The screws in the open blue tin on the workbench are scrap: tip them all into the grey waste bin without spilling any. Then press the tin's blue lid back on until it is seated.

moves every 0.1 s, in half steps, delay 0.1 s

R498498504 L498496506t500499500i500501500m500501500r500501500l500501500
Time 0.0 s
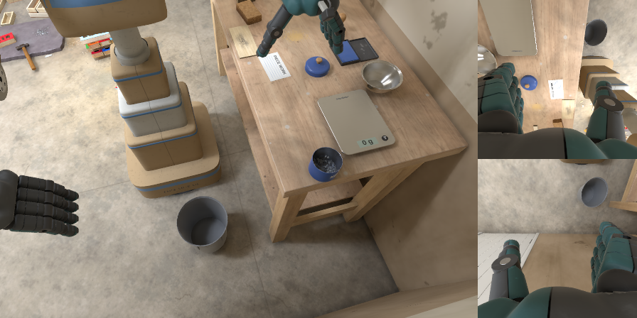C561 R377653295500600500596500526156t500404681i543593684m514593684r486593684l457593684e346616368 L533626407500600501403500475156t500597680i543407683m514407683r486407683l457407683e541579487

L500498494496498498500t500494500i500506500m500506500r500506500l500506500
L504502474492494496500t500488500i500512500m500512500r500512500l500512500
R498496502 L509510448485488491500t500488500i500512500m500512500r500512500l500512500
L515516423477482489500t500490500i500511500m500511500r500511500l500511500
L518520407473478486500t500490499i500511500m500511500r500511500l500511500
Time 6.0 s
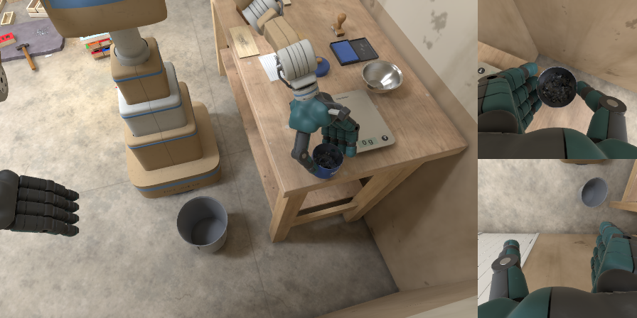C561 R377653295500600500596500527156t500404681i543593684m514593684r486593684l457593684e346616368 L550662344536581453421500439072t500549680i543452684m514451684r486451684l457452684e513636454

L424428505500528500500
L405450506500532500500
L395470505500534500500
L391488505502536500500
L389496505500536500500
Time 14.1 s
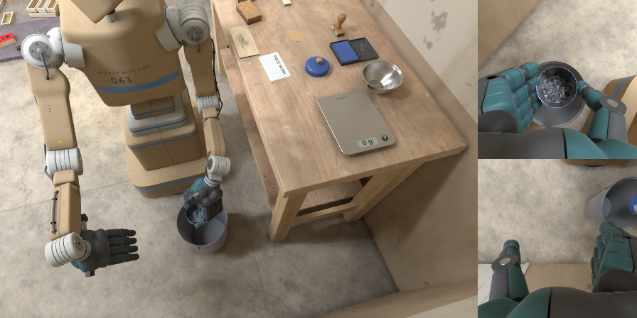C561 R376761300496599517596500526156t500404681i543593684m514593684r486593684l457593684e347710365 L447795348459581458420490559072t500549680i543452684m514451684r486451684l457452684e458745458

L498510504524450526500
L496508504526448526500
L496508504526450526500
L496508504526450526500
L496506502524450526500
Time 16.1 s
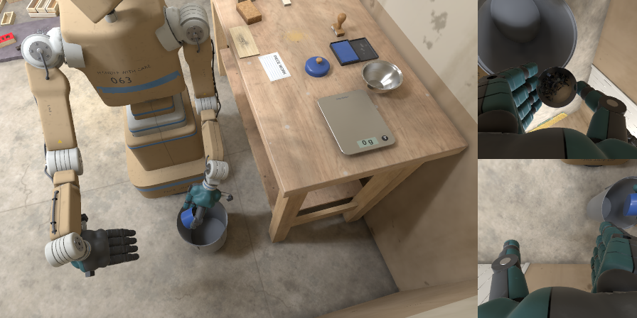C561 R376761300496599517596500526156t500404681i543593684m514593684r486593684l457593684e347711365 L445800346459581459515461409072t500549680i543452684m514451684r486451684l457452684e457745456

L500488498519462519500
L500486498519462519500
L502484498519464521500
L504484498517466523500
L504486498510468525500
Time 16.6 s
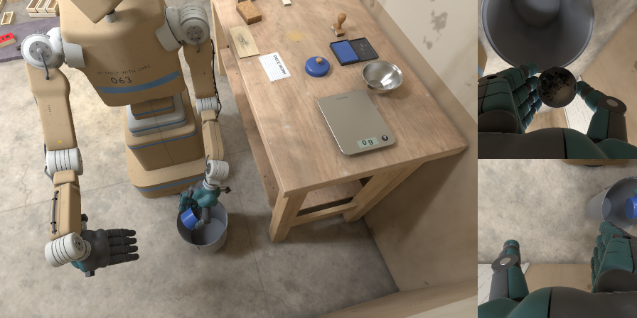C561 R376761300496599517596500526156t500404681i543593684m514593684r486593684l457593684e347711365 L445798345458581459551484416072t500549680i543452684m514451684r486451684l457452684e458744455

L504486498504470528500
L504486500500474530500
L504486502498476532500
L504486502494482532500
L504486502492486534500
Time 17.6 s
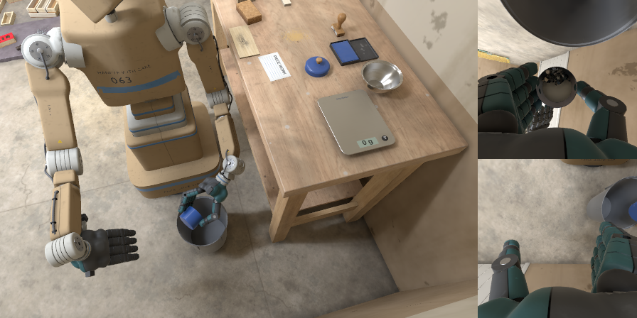C561 R376761300496599517596500526156t500404681i543593684m514593684r486593684l457593684e347710365 L446792345435542437574519436072t500549680i543452684m514451684r486451684l457452684e470744466

L504488502480496531500
L502488504480498531500
L502490504478498529500
L500490502478500529500
L500492502478500527500
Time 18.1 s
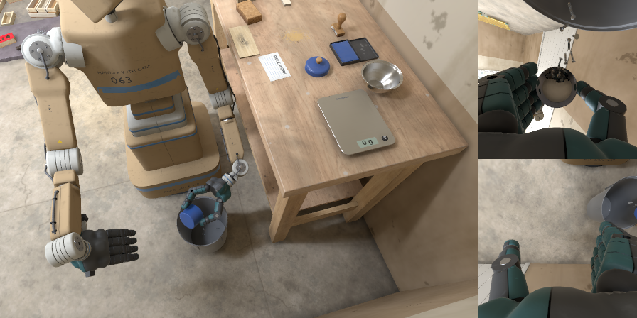C561 R376761300496599517596500526156t500404681i543593684m514593684r486593684l457593684e347711365 L447790345429510431569526433072t500549680i543452684m514451684r486451684l457452684e473743462

L500492502479500523500
L500492502483500519500
L500492500487500513500
L500494502492498507500
hold
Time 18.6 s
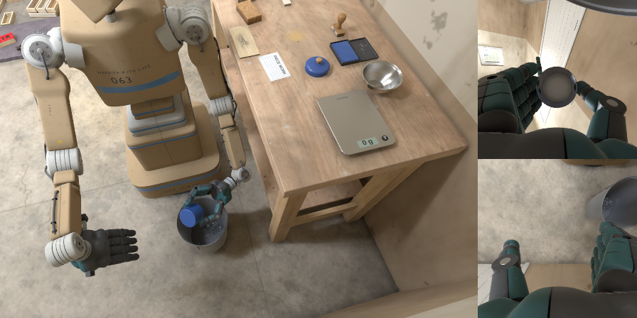C561 R376761300496599517596500526156t500404681i543593684m514593684r486593684l457593684e347711365 L448788345429488430565527429072t500549680i543452684m514451684r486451684l457452684e474742452

L500496502500500500500
hold
hold
hold
hold
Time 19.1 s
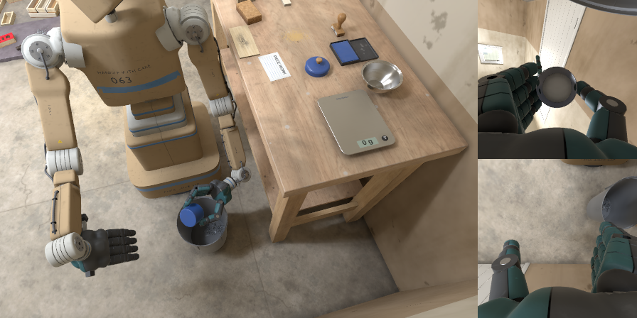C561 R376761300496599517596500526156t500404681i543593684m514593684r486593684l457593684e347711365 L448788346429488430565527429072t500549680i543452684m514451684r486451684l457452684e474742452

hold
L496494502
hold
hold
hold
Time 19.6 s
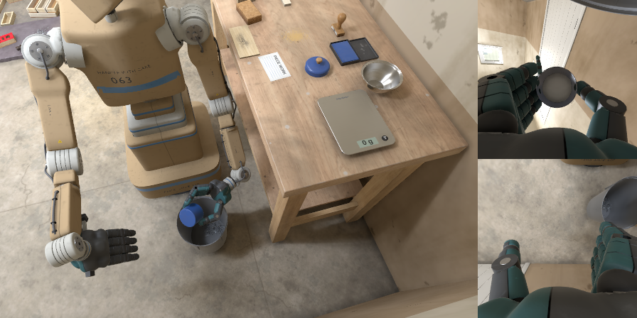C561 R376761300496599517596500526156t500404681i543593684m514593684r486593684l457593684e347711365 L447788346429488430565527429072t500549680i543452684m514451684r486451684l457452684e473742452

L500498500508500493500
L500498500519500481500
L498500500528500468500
L496502500535500458500
L496502498535502450500
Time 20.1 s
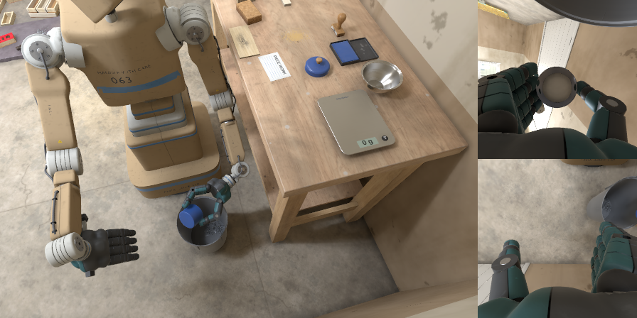C561 R376761300496598517596500526156t500404681i543593684m514593684r486593684l457593684e347710365 L446790345430519431571525434072t500549680i543452684m514451684r486451684l457452684e472744464

L496504496531504446500
L496508496528510444500
L494512498524516439500
L496514498516524439500
L494514500510534440500
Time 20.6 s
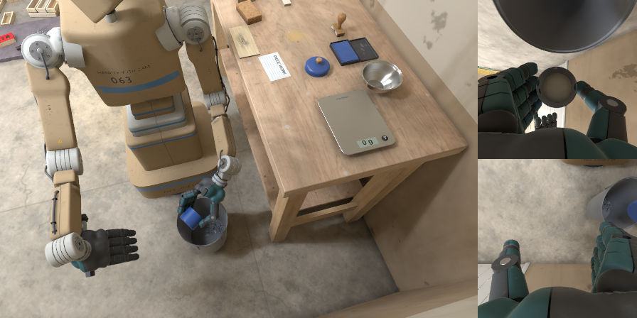C561 R376761300496599517596500526156t500404681i543593684m514593684r486593684l457593684e347710365 L446795345448568448571500430072t500549680i543452684m514451684r486451684l457452684e463745461

L494514504499542448500
L492514505487550455500
L494514508478556463500
L496512508474556468500
L496508508472556472500
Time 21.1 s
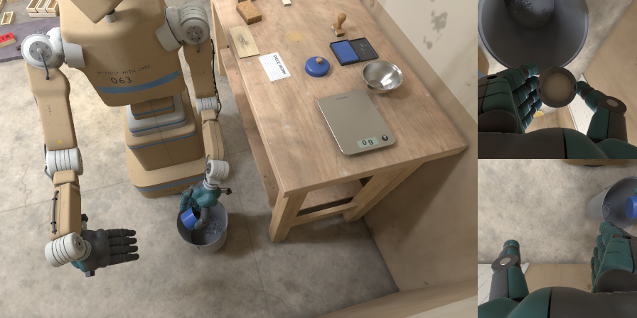C561 R376761300496599517596500526156t500404681i543593684m514593684r486593684l457593684e347711365 L445799346459581458527467410072t500549680i543452684m514451684r486451684l457452684e457744456

L496502508472556472500
L498496508472556472500
L498492508472556472500
L500490506472556472500
L500486504472556472500
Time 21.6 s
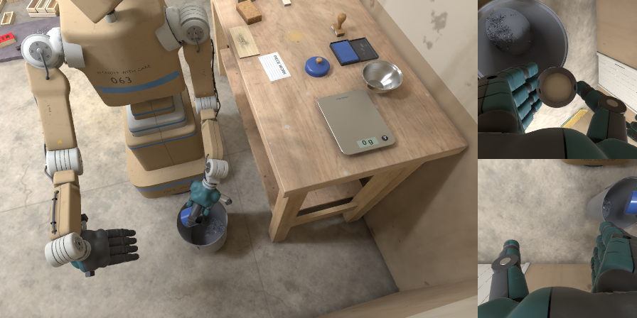C561 R375761300496599517596500526156t500404681i543593684m514593684r486593684l457593684e347711365 L444799347458581459462443427072t500549680i543452684m514451684r486451684l457452684e456745457

L502484504472556472500
L502486506472556472500
L502486506472556472500
L502486504470556472500
L502486502470556472500
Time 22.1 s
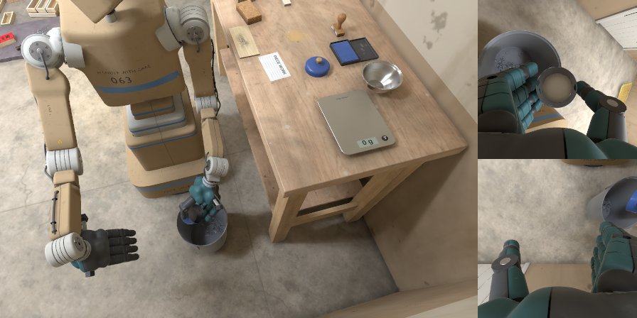C561 R376761300496599517596500526156t500404681i543593684m514593684r486593684l457593684e347710365 L445796348458581458422445470072t500549680i543452684m514451684r486451684l457452684e456745458

L502488502472556472500
L504488502472558472500
L504490502472556472500
L504490500472556472500
L504492500470556470500
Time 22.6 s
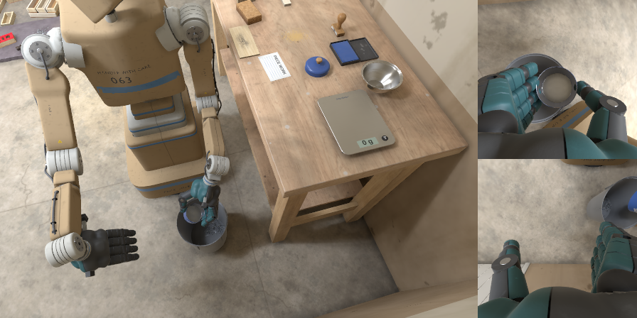C561 R376761300496599517596500526156t500404681i543593684m514593684r486593684l457593684e347711365 L446794348458581459410468530072t500549680i543452684m514451684r486451684l457452684e457745458

L506492498472554472500
L504494498474552474500
L504496498479542479500
L504496500485528485500
L502496500493514492500
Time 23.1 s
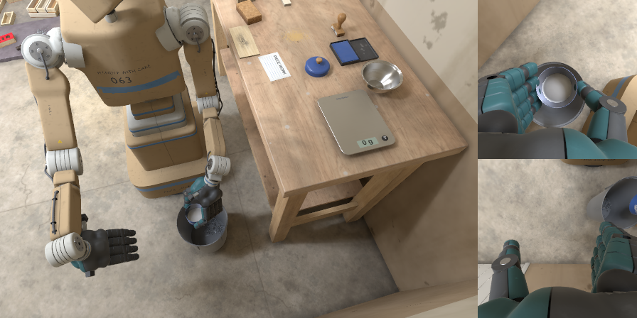C561 R376761300496599517596500526156t500404681i543593684m514593684r486593684l457593684e347711365 L447794348458581459427498569072t500549680i543452684m514451684r486451684l457452684e459745457

L500496502
hold
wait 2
R500494502 L500494500
R500488502 L500488500498502500500
R500480502e506476496 L500480500e504484494
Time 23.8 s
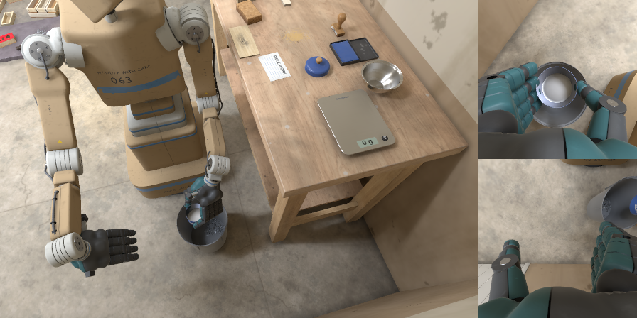C561 R376760300496599517596500526156t500404681i543593684m514593684r486593684l457593684e347710364 L447794348459581459429499570072t500549680i543452684m514451684r486451684l457452684e459745457

R500474502e508462499 L502474502e504474494
R500466502e510454499 L500468500e502466492
R500464502e508452499 L500466502e502464492
R502458502e508446499 L500458500e502460492
R502452502e508442499 L500452500e502456492
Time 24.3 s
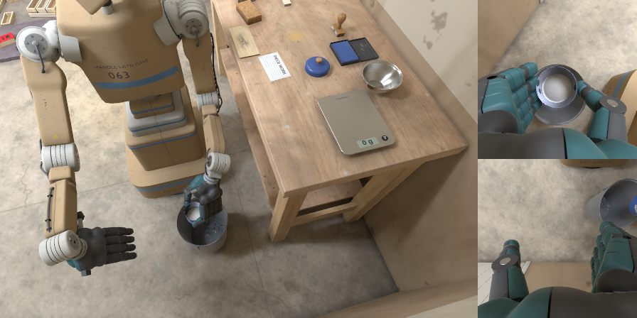C561 R375753300496599517596500526156t500404681i543593684m514593684r486593684l457593684e347700365 L447786347458581458429500571072t500549680i543452684m514451684r486451684l457452684e459736457

R500446502498500500500e508440499 L500446500e502456492
R500446502e508440499 L500446502e502456494
R500454504e508440499 L500454502e502456494
R500456504e508440497 L500456502e502456494
R498456502e508440497 L500456502e502456494
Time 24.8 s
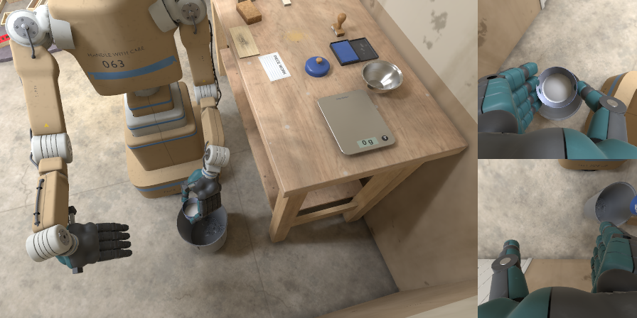C561 R376740300496599516596500527156t500404681i543593684m514593684r486593684l457593684e348686366 L447773347459581458429500571072t500549680i543452684m514451684r486451684l457452684e458724457

R500454502e508438497 L500454502e502454494
R500454502e508438497 L500456502e502454494
R500454504e508438497 L500454502e502454492
R500452504e508438497 L500454502e502454494
R500456504e508438497 L500456502e502454494
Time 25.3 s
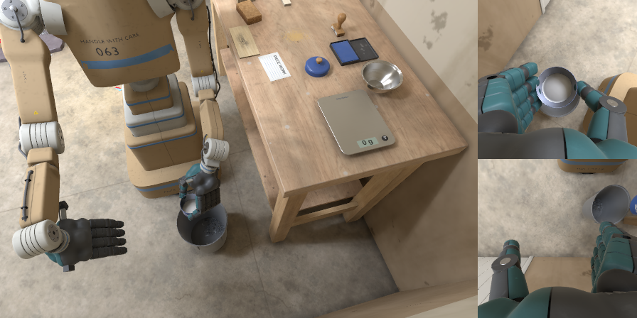C561 R376728299496599516596500526156t500404681i543593684m514593684r486593684l457593684e349672367 L447762347458581458429500571072t500549680i543452684m514451684r486451684l457452684e458712457

R500456502e508438497 L500454502e502454492
R500456502e508438495 L500454500t500480497m500511498r500511498e502454492
R500452504e508438495 L500454502e502454492
R500454504e508438497 L500456502e502454494
R500456504e508438495 L500456502e502454492
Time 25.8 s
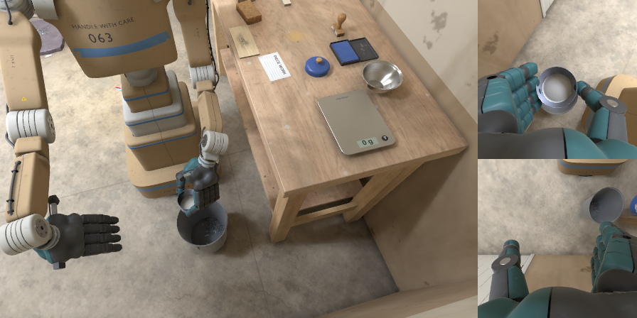C561 R376717299496599516596500526156t500404681i543593684m514593684r486593684l457593684e350658367 L447750347458581459429500571072t500549680i543452684m514452684r486452684l457452684e458700457

R500454504500500500500e508438495 L500454502e502454492
R500454504e508438495 L500454502e502456492
R500456504e508438495 L500456502e502456492
R500458506e508440495 L500458502e504456492
R500456506e508438495 L500456502e504454492
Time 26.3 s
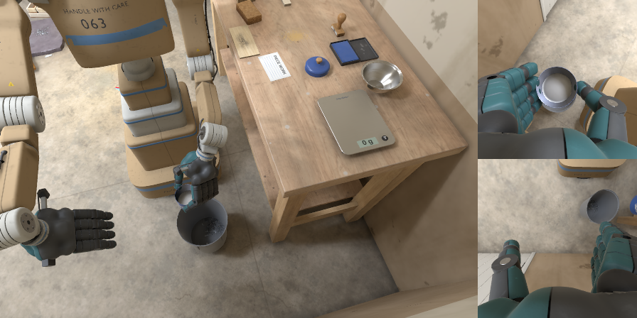C561 R376706299496599516596500526156t500404681i543593684m514593684r486593684l457593684e350644367 L447739347459581458429500571072t500549680i543452684m514452684r486452684l457452684e458688457

R498454504e508436495 L500454502e504454492
R498454504e508436495 L500454502e502454492
R500454504e508436495 L500454502e504454492
R500452506e510436495 L500452502e504454492
R500454506e510434493 L500454502e505454490
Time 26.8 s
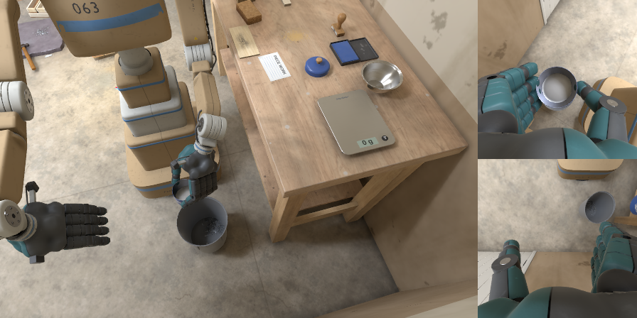C561 R376695299496599516596500526156t500404681i543593684m514593684r486593684l457593684e351631368 L447728347458581458429500571072t500549680i543452684m514452684r486452684l457452684e457676457

R500456506e510436493 L500456504e504454492
R500452506500500500500e508436493 L500452502e504454492
R498450504e508436493 L500452502e505454490
R498454506e508436493 L500456502e505454490
R500454506e508436493 L500456504e505454490
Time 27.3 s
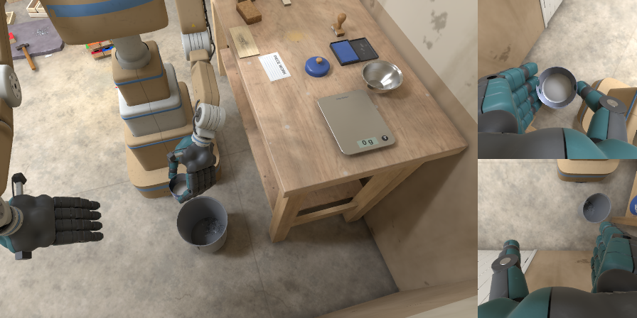C561 R376683300496599517596500526156t500404681i543593684m514593684r486593684l457593684e351618368 L447716347458581458429500571072t500549680i543452684m514452684r486452684l457452684e457665457

R500454506e510436493 L500454502e505454490
R500452506e508436493 L500452502e505454490
R500452506e508436493 L500452502e505454490
R500454506e510436493 L500456504e505454490
R498456506e510434493 L500456504e505454490
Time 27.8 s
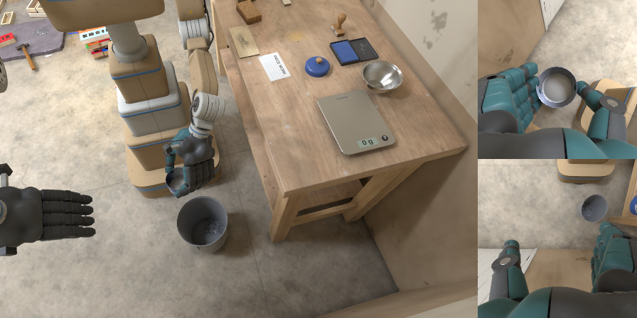C561 R376672300496599517596500526156t500404681i543593684m514593684r486593684l457593684e351606368 L447705348458581459429500571072t500549680i543452684m514452684r486452684l457452684e457653457

R500456506e510434493 L500456502e505454490
R500460506e510436493 L500460502e505454488
R500466506e510440493 L500468502e505458488
R498472506e510452493 L500474502e505470488
R498480508e508464493 L500480502e505482488
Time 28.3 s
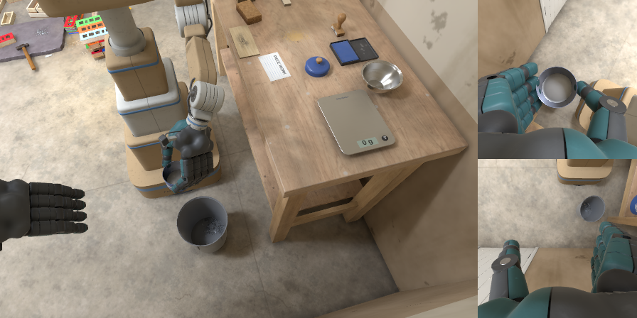C561 R376662299496599517596500526156t500404681i543593684m514593684r486593684l457593684e352594368 L447696348458581459429500571072t500549680i543452684m514452684r486452684l457452684e457642457

R499486508500500500500 L500486502
hold
R500494506
hold
hold
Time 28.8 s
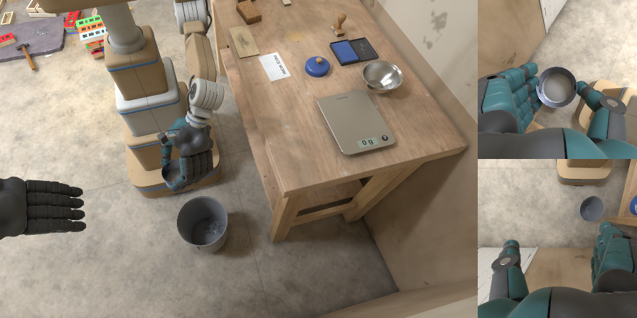C561 R376661299496598517596500527156t500404681i543593684m514593684r486593684l457593684e352593368 L447694348458581459429500571072t500549680i543452684m514452684r486452684l457452684e457641457

hold
L514482503500494500500
L534466504500486500500
L558448504500476500500
L576434503500468500500
L584428503500466500500
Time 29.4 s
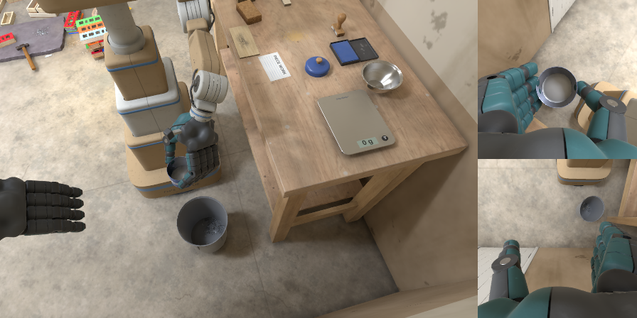C561 R376661299496598517596500526156t500404681i543593684m514593684r486593684l457593684e352593368 L456686348465581453420500560072t500549680i543452684m514452684r486452684l457452684e463642461

L586428503500466500500
L584428501500466500500
L584426501498464500500
L586428501498464500500
L588432502500466500500
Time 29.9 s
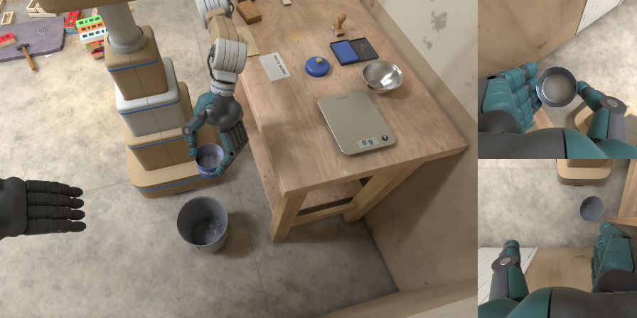C561 R376661299496598517596500526156t500404681i543593684m514593684r486593684l457593684e352593368 L480667348482581444405499531072t500549680i543452684m514452684r486452684l457452684e480638464

L590440500500466498500
L594448500500464498500
L598456502500464498500
L602462502498466498500
L604474503498466498500
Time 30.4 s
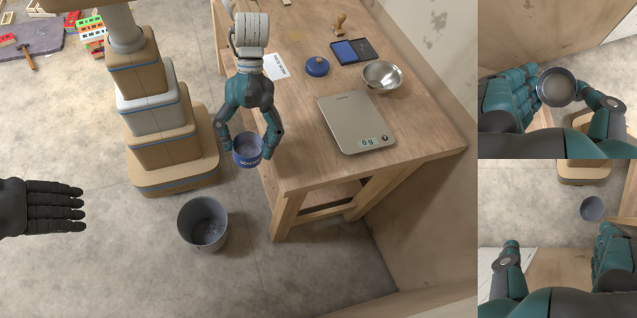C561 R376661299496598517596500527156t500404681i543593684m514593684r486593684l457593684e352593368 L506654348501581442400499498072t500549680i543452684m514452684r486452684l457452684e499629465

L606484503500464498500
L606492503500464498500
L602502500498466498500
L598520502498464498500
L588536504500466498500
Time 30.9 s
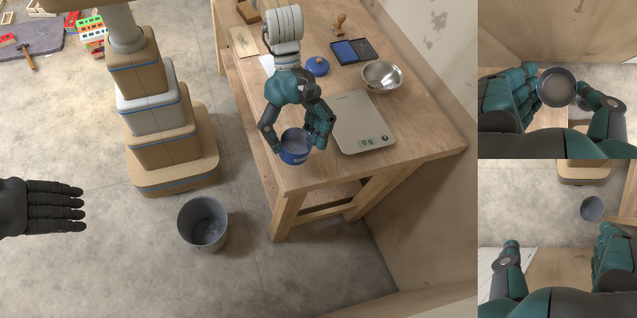C561 R376661299495598517596500527156t500404681i543593684m514593684r486593684l457593684e352594368 L536653348519581445406499465072t500549680i543452684m514452684r486452684l457452684e510621464

L564548504500478498500
L540554503500488496500
L518548503
L504538504498498498500
L498528504
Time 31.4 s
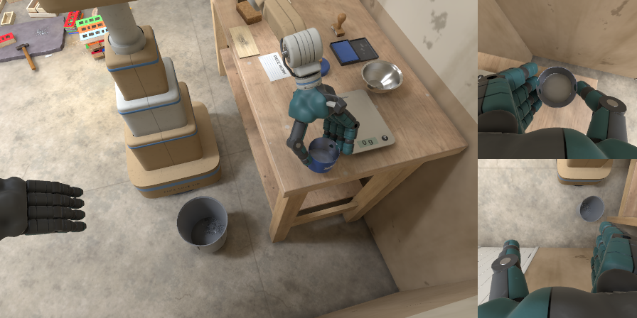C561 R376661299495598517596500527156t500404681i543593684m514593684r486593684l457593684e352594368 L550666348528581449412500452072t500549680i543452684m514452684r486452684l457452684e508623462

L496520504
L496510502
L496504504
L498498502
hold
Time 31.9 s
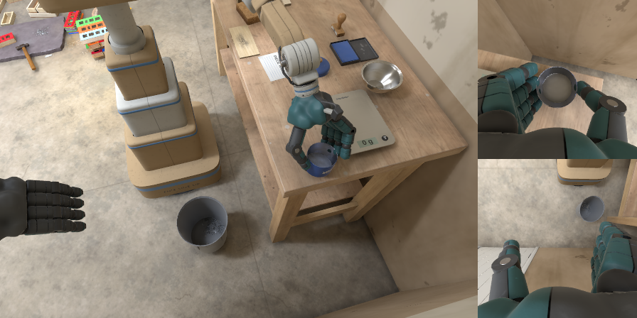C561 R376661299495598517596500526156t500404681i543593684m514593684r486593684l457593684e352594368 L550671348528581448413500451072t500549680i543452684m514452684r486452684l457452684e506624462

hold
Lt500485498i500507499m500508499r500508499l500507499
L498498502t500495500i500502500m500503500r500503500l500502500
Lt500501500i500499500m500499500r500499500l500499500
Lt500501500i500498500m500498500r500498500
Lt500501500i500498500m500498500r500498500l500498500
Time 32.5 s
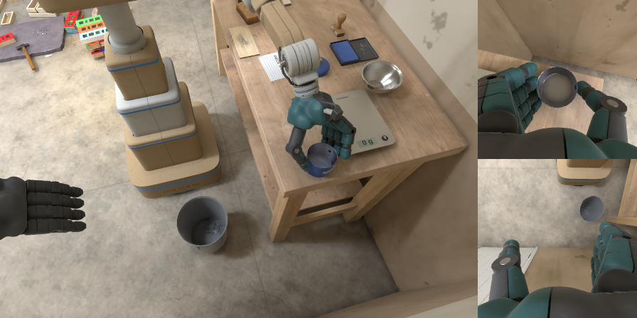C561 R376661299495598517596500527156t500404681i543593684m514593684r486593684l457593684e352593368 L550671348528581448413500451076t500552680i543450684m514450684r486450684l457450684e506624462

Lt500502500i500498500m500497500r500497500l500498500
Lt500506500i500495500m500494500r500494500l500495500
Lt500512500i500492500m500490500r500491500l500492500
Lt500510500m500493500r500493500
Lt500506500m500496500r500496500
hold
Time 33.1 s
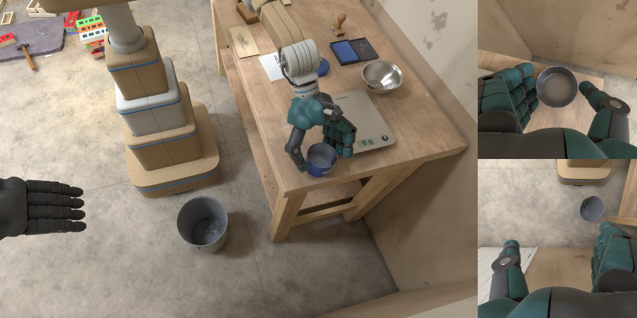C561 R376661299495598517596500527156t500404681i543593684m514593684r486593684l457593684e352593368 L550672348528581448413500451093t500561680i543442684m514442684r486442684l457442684e506624462

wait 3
L498494502
L498492502
L496486504
L496478504
L498470504
L498456504
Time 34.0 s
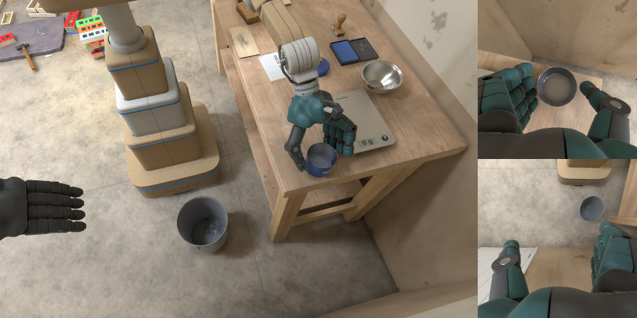C561 R376661299495598517596500527156t500404681i543593684m514593684r486593684l457593684e352593368 L550669348528581448413500451094t500561680i543442684m514442684r486442684l457442684e507623463

L496446504
L496452504
L496466504
L498480502
hold
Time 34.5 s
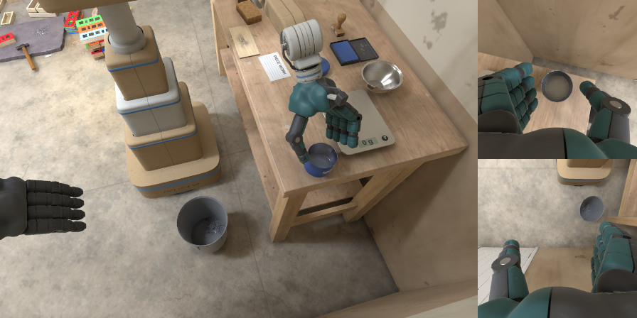C561 R376661299495598517596500527156t500404681i543593684m514593684r486593684l457593684e352593368 L549659349528581448413500451094t500561680i543442684m514442684r486442684l457442684e511620463

hold
hold
L501488520502496500500t500497500i500503500m500503500r500503500l500503500
L503480542506492502500t500491500i500508500m500508500r500508500l500508500
L506472568508488502500t500488500i500512500m500512500r500512500l500512500
